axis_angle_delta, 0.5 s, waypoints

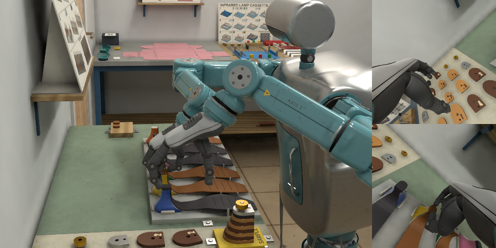R 513 46 68, 1 1 -100, 100 -4 1, 10, tips 16 30 105, 18 64 108, 7 45 63. L 498 379 207, 0 0 -100, -100 -1 0, 80, tips 15 1 125, 24 -94 125, 7 -94 125. Base. Camera 598 1209 602, -12 -94 -32, -99 12 2

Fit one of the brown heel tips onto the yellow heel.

right position: 0.0 0.0 0.6; rotation: -0.61 0.79 0.08 0.7; gripper: 0.0; thumb: 0.3 1.9 -0.9; index: 0.3 -1.9 -1.1; middle: 0.0 0.0 0.0
left position: 0.1 0.0 0.0; gripper: 8.0; thumb: 0.0 0.0 0.0; index: 0.0 0.0 0.0; middle: 0.0 0.0 0.0
base: 0.0 0.0 0.0
